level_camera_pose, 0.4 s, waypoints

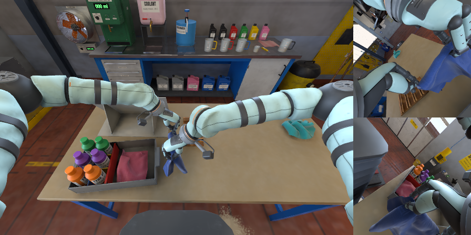R -14 450 232, 0 100 0, -100 0 -4, 0, tips 14 35 104, 17 48 105, 1 45 104. L -19 450 355, 0 100 0, -100 0 -3, 0, tips 12 -45 101, 19 -45 106, 4 -34 99. Base. Head 0 45. Camera 1504, 0 72 69, 100 0 0
R496613308500600500400500496000t500500500i500500500m500500500 L495612339500600500400500497000t500500500i500500500m500500500 B500500500 E500500

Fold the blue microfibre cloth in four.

Rt504533480i499477488m503490495 L495613339t506474482i495527485m500502499
